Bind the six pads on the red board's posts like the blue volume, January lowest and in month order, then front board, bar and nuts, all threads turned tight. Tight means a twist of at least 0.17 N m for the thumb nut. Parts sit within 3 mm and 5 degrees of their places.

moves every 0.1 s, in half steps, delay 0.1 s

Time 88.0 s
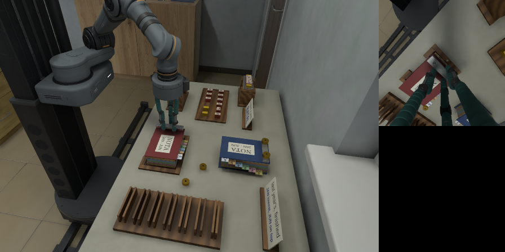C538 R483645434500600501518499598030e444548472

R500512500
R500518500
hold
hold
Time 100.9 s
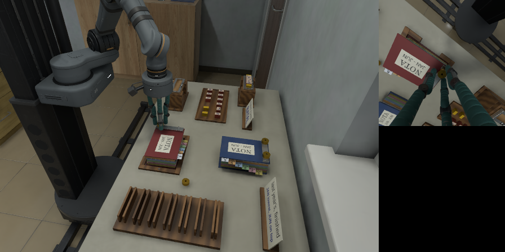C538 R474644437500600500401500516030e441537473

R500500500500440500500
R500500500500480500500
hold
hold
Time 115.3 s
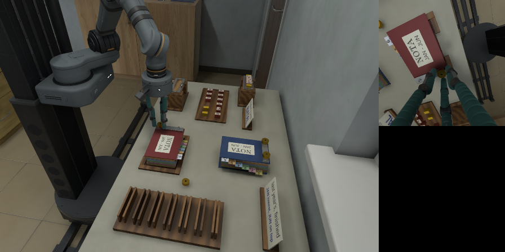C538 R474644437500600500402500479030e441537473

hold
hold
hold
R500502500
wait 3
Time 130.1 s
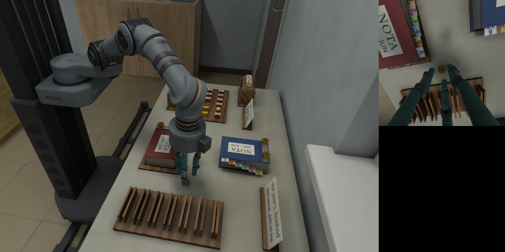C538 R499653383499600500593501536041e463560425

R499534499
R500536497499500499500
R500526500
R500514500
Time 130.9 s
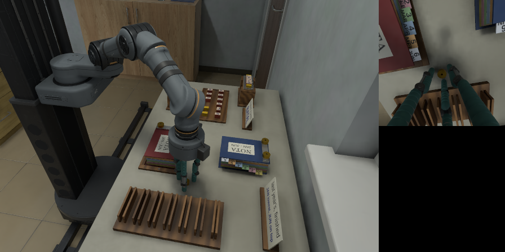C538 R499660382500600500593500536041e463564425

hold
hold
hold
hold
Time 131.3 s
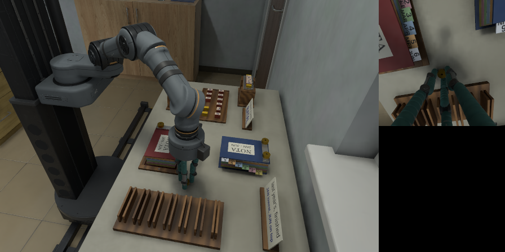C538 R499660382500600500593500536024e463564425

hold
hold
hold
R500490500
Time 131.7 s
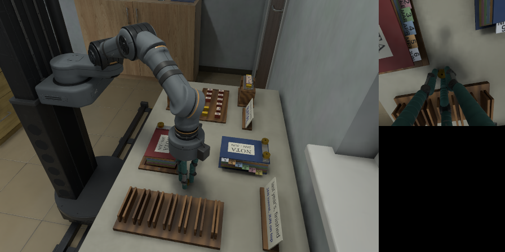C538 R499660382500600500593500536023e463564425

R500474500
R500452500500486500500
R500432500500462500500
R497420503501436501500
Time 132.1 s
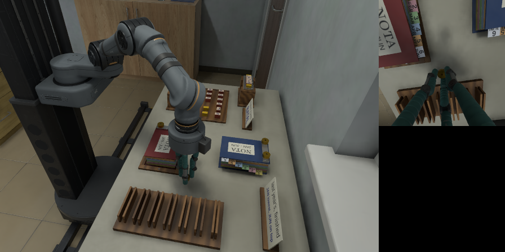C538 R499650382500600499588500548023e462558426

R498414507501414501500
R495424527501404501500
R491446558501400501500
R489470585501400501500
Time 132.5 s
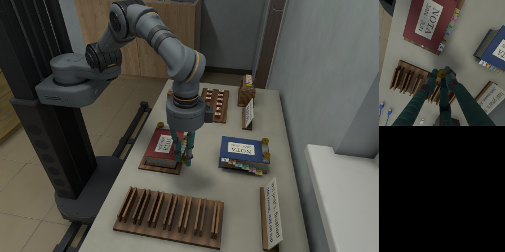C538 R498635386501600499545500590023e459550428

R488490599501400501500
R487500600501400501500
R484504600500398503500
R485504601500398503500
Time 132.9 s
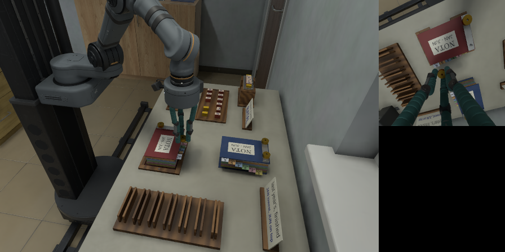C538 R495633408501600499469501595023e454538443

R486502603501400501500
R488508593503400503500
R487518577503400503500e494488544
R492526554501410501500e500496527
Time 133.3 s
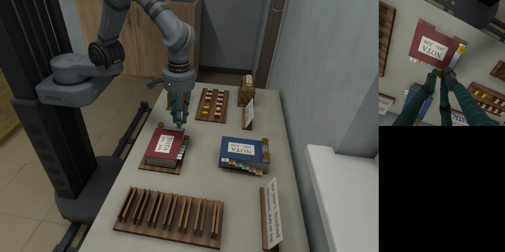C538 R492635429500600499411501546023e450531457

R496530525500426500500
R498524504501450501500
R500510497501478501500
hold
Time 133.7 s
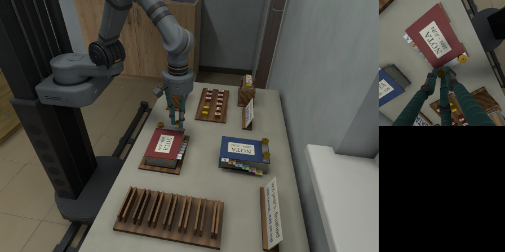C538 R491640434500600500400500500023e451531459

hold
R500500500
R500502500500488500500
R501504501500466500500
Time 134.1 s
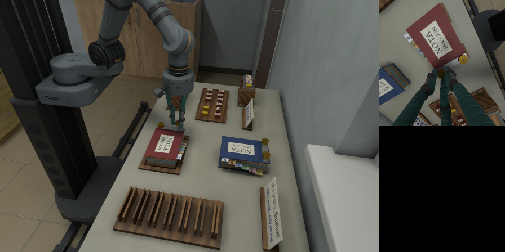C538 R491640434500600500400500498023e451531459

R501506501500452500500
R500512500500446500500
R500514500501452499500
R500516500501464499500
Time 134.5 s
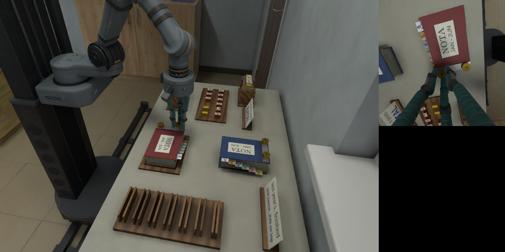C538 R491642434500600500407500463023e452531458

R500512500500504500500
R500506500500560500500
R500502500500598500500
R500502500500610500500
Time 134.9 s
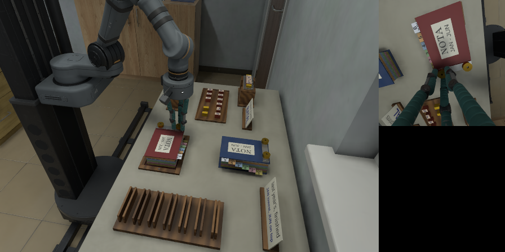C538 R491644434500600500400500492023e453532457

R500502500500612500500
R500502500500612500500
R500502500500612500500
R500502500500612500500
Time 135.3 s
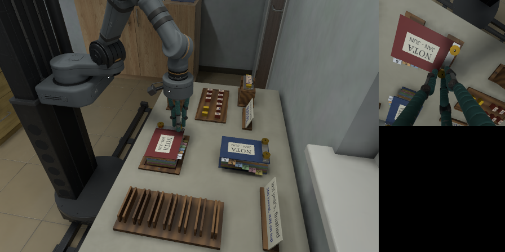C538 R491644434500600500427500569023e453533459

R500502500500612500500
R500502500500612500500e504510516
R501502499500612500500
R501502499500612500500
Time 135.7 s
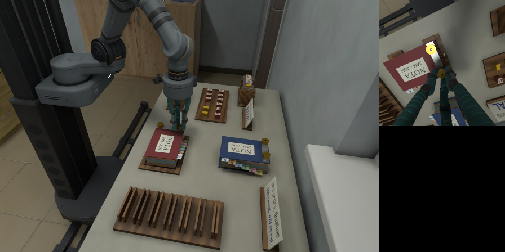C538 R491644434500600500504500600023e454534462

R501502499500610500500
R501502499500610500500
R501502499500610500500
R501502499500610500500
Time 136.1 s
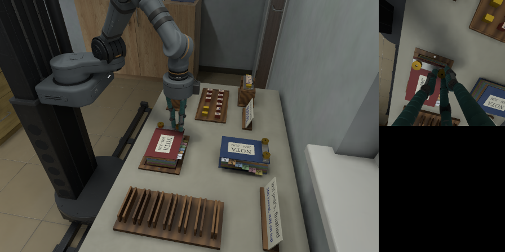C538 R491644434500600500576500564023e454535463

R501502499500610500500
R501502499500610500500
R500502500500612500500
R499502499500612500500
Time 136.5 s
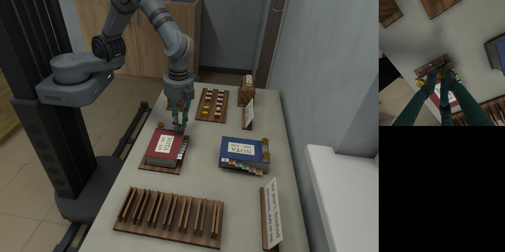C538 R491644434500600500600500497023e454536464

R499502499500610500500
R499502499500610500500
R499502499500610500500
R499502499500610500500
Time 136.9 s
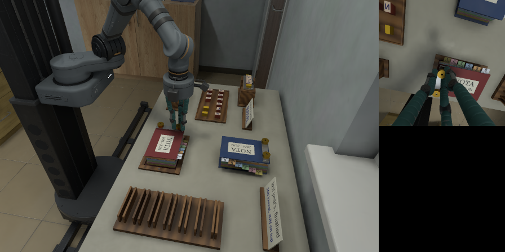C538 R491644434500600500564500424023e453537465

R499502499500610500500
R500502500500610500500
R500502500500610500500
R500502500500610500500
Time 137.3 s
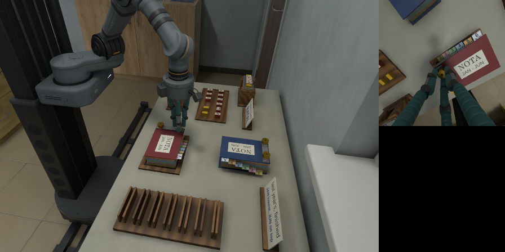C538 R491644434500600500487500401023e453539466

R500502500500586500500
R500502500500542500500
hold
hold
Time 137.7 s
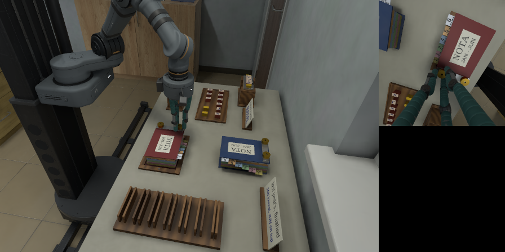C538 R491644434500600500440500420023e453540467

R500502500500486500510
R500502500500470500507
R500502500500436500500e500502500
R500498500500406500500
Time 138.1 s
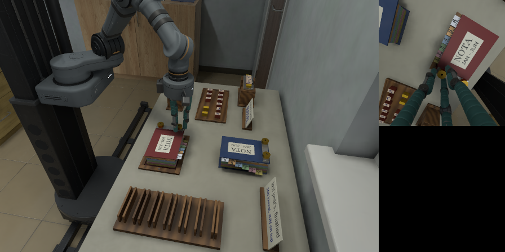C538 R491645434500600500455500411030e453539467

R500498500500392500500
R500500500500390500500
R500502500500390500500
R500500500500390500500
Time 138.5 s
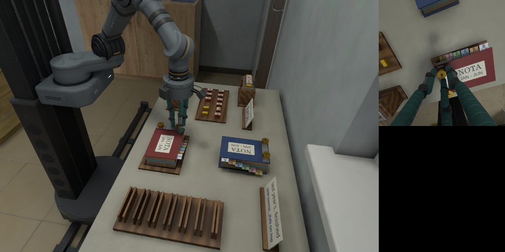C538 R491645434500600500543500410030e453538466

R500498500500390500500
R500500500500390500500
R500500500500392500500
R500500500500392500500
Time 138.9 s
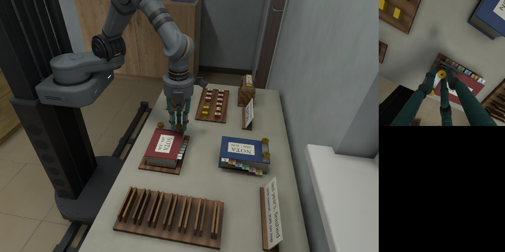C538 R491644434500600500593500462030e453537465

R500500500501390501500
R500500500501390501500
R500500500500390500500
R500500500500390500500e499498499
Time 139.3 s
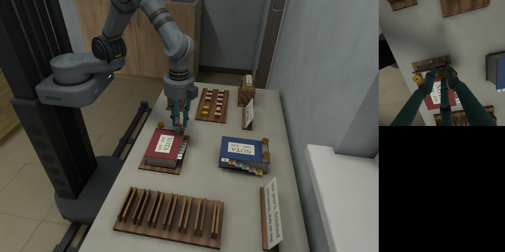C538 R491644434500600499585500553030e454535463

R500500500501390501500
R500500500501392501500
R500500500500392500500
R500500500500390500500
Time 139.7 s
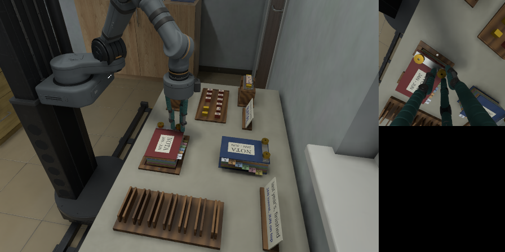C538 R491644434500600500518500598030e453534462

R500500500501390501500
R500500500501390501500
R500500500500390500500
R500498500500392500500
